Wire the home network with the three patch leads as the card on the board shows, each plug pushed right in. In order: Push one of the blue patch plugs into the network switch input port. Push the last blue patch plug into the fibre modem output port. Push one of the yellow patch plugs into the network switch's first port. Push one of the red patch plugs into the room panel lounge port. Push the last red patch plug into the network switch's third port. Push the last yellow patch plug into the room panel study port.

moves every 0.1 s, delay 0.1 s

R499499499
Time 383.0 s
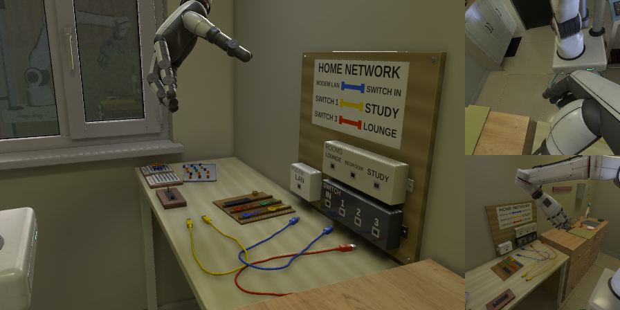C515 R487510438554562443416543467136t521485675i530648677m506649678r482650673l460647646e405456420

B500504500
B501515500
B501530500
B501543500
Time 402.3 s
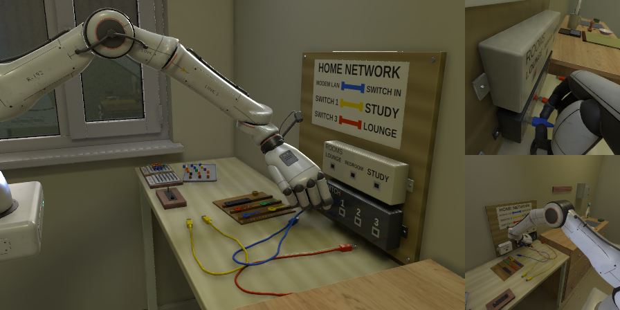C515 R557598485542590515533500406002t524550654i526580657m509564588r485561579l468560571e432492471

hold
R500499501500501500500
R500499502
R500499503500501500500t502508497i502491495
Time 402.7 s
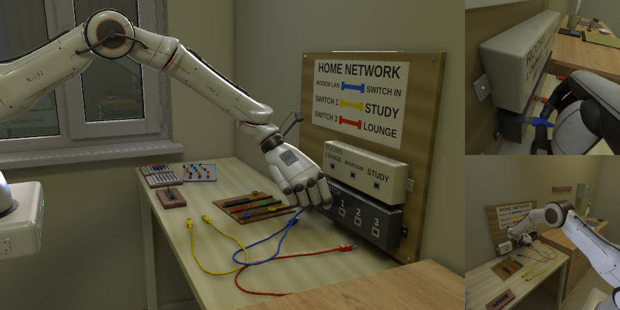C515 R557598485542590514532500405002t524550654i526580657m509564588r485561579l468560571e432492471

R501499503500501500500t502510496i502490494
R502499503500501500500t501512495i502488493
R503499502500502500500t502513494i503487493
R504499502t502515494i503485492
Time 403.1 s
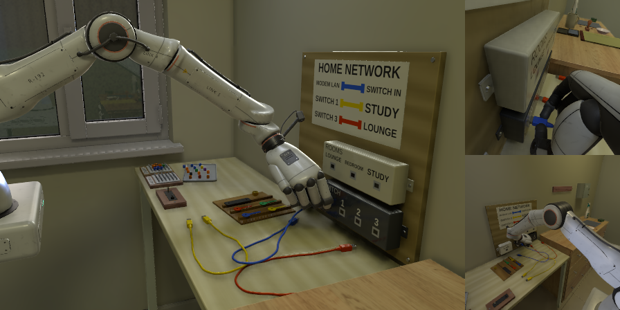C515 R557598486542590513530500405001t525550654i526581657m509564588r485561579l468560571e432493472

R505499503500501500500t502516493i503483491
R506498503
R506499503
R507498504500500499500
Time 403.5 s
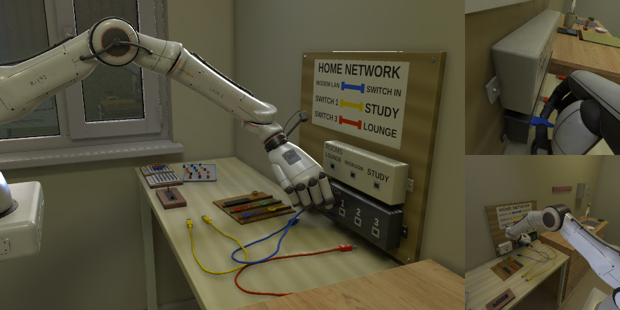C515 R559598487542590512528500404001t524550654i526581657m509564588r485561579l468560571e434496472

R508498504
hold
R506499503
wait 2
R503499502499498500500
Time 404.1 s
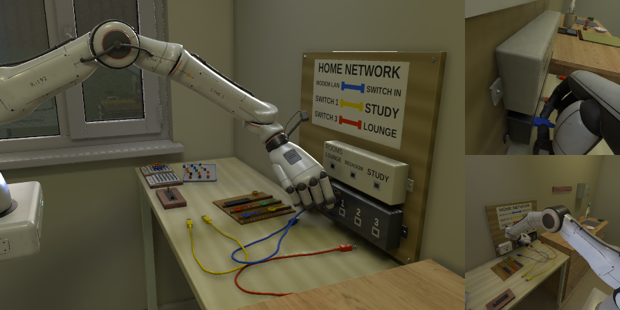C515 R560598487543590512527500404001t521551654i526581657m509564588r485561579l468560571e434497473

R501499501499496500500
R499499500500496500500
R498499500500497500500
hold
